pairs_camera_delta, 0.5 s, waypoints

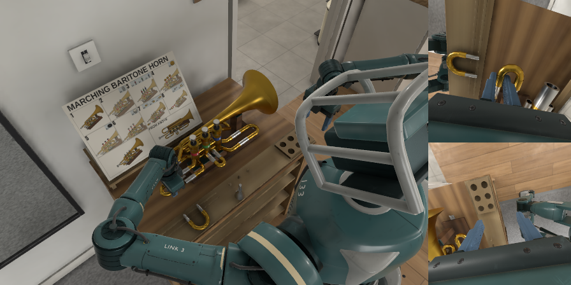R 346 -74 1076, 4 61 79, 65 59 -49, 66. L -141 163 1063, 2 58 81, -65 -61 46, 15. Base. Camera 1037, -3 -60 -80

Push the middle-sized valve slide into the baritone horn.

R: position x=+0 y=+0 z=+0 rotation rx=+0.1 ry=+0.1 rz=+0.4 | L: position x=+7 y=-5 z=+3 rotation rx=+0.0 ry=-0.1 rz=-0.1 grip=-10 | base forward=+0 left=+0 turn_left=+0.0
